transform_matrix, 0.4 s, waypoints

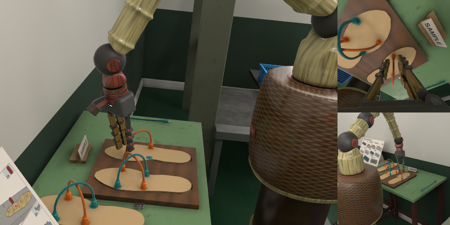R 610 91 72, -17 -17 -97, 74 -68 -1, 26. Camera 537 1000 589, -5 -91 -41, -100 1 9
matrix: 0.655 0.736 -0.170 0.610 0.716 -0.677 -0.170 0.091 -0.241 -0.010 -0.971 0.072; gripper: 0.026

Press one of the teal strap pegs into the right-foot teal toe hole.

matrix: 0.347 0.934 -0.085 0.624 0.911 -0.358 -0.208 0.069 -0.224 -0.006 -0.974 0.128
